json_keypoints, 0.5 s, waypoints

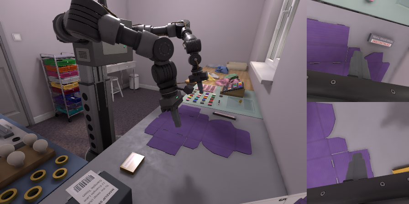R 672 -252 896, 34 1 -94, 3 -100 0, 0. L 656 200 896, 34 1 -94, 94 3 34, 0. Base. Camera 835 -732 1197, -46 80 -39, 86 51 2
{"right": {"points": [631.1, -252.6, 1008.8, 671.9, -241.6, 896.0, 672.6, -261.5, 896.1]}, "left": {"points": [615.2, 199.3, 1009.4, 665.2, 200.7, 899.8, 646.4, 200.2, 893.1]}, "base": [0.0, 0.0, 0.000]}

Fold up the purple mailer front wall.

{"right": {"points": [649.3, -249.4, 911.7, 690.5, -237.9, 799.1, 691.3, -258.0, 799.1]}, "left": {"points": [631.2, 202.9, 912.6, 682.0, 204.5, 803.4, 663.2, 203.8, 796.5]}, "base": [0.1, 0.0, 0.001]}
